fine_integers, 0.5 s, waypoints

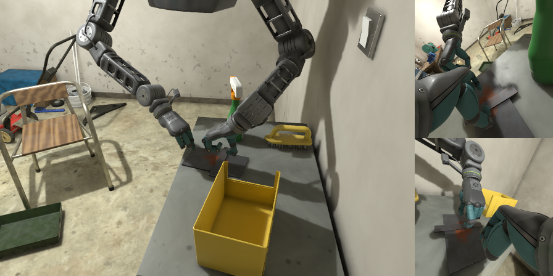R 307 234 53, -13 39 -91, 45 84 30, 0, tips 21 44 81, 17 48 125, 6 44 74, -10 40 66. L 263 315 35, -1 -1 -100, -24 97 -1, 26, tips 17 -19 107, 16 -75 108, 6 -44 74, -10 -40 66. Base. Camera 900 729 595, -68 -49 -55, -58 81 -2
30658,23445,5305,-6337,-28002,-5345,0,2087,4420,8057,1712,4824,12458,638,4358,7432,-993,3984,6647,26340,31497,3510,3786,-31042,108,2589,1654,-1851,10680,1649,-7520,10776,613,-4359,7431,-982,-3994,6600,0,0,0

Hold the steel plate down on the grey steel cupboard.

30509,23407,4691,-6341,-28006,-5338,0,2138,4460,8101,1691,4850,12460,644,4336,7468,-995,3983,6639,25846,31303,3301,3797,-31034,115,2635,1592,-1801,10703,1649,-7533,10781,615,-4356,7421,-983,-3979,6565,-45,-26,2
